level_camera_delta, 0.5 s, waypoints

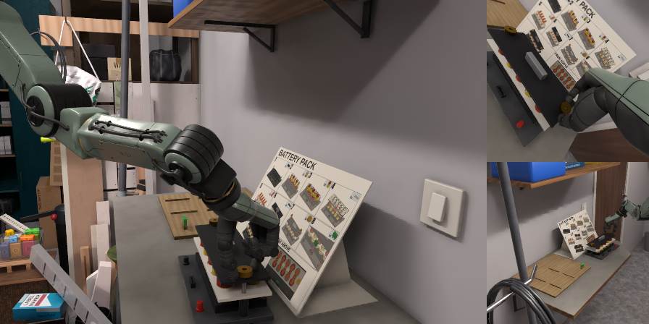R 9 338 669, 0 100 0, 76 0 65, 18, tips 19 30 148, 20 82 150, 8 52 89, -13 48 80. Base. Camera 453, 0 20 98, 100 -2 0

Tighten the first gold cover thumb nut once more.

R500500500500500500482t503528492i504471491m500500496r500500497 B500500500
